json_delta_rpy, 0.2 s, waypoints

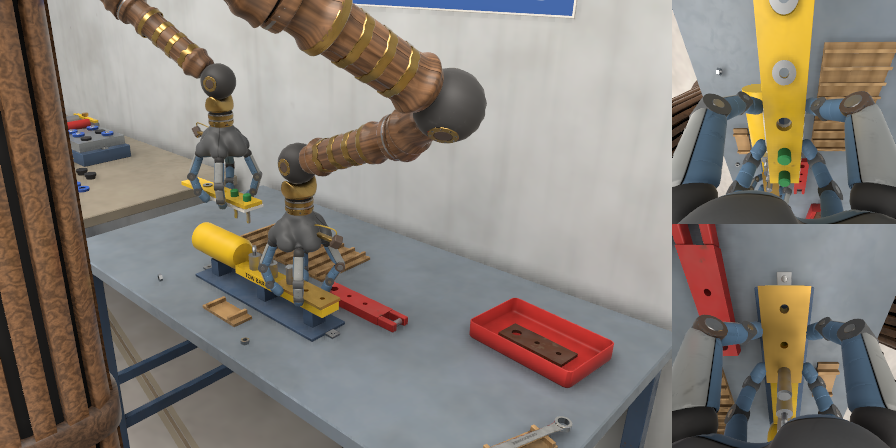R 473 -7 78, 0 0 -100, -71 71 0, 79, tips 0 -51 178, 48 3 178, 3 48 178, -48 -3 178. L 522 322 195, 0 0 -100, 71 70 0, 80, tips 0 50 178, 50 -1 178, 1 -49 178, -49 2 178. Base. Camera -339 -927 735, 65 65 -38, 71 -71 0

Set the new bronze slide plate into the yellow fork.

{"right": {"position": {"x": -0.4, "y": -0.5, "z": 1.0}, "rotation": {"roll": -0.4, "pitch": 0.2, "yaw": 0.0}, "grip": 0.50, "thumb": {"thumb_x": 0.0, "thumb_y": -10.7, "thumb_z": 0.2}, "index": {"index_x": 11.8, "index_y": -1.9, "index_z": 0.2}, "middle": {"middle_x": -1.8, "middle_y": 12.0, "middle_z": 0.1}, "ring": {"ring_x": -12.4, "ring_y": 1.8, "ring_z": 0.1}}, "left": {"position": {"x": -0.2, "y": 0.1, "z": 3.8}, "rotation": {"roll": 0.0, "pitch": -0.2, "yaw": 0.6}, "grip": 0.33, "thumb": {"thumb_x": 0.0, "thumb_y": -13.6, "thumb_z": -4.3}, "index": {"index_x": -18.7, "index_y": 11.5, "index_z": -7.2}, "middle": {"middle_x": -11.8, "middle_y": 17.1, "middle_z": -6.0}, "ring": {"ring_x": 17.0, "ring_y": -11.9, "ring_z": -6.0}}, "base": {"forward": -0.5, "left": 0.2, "turn_left": 0.0}}
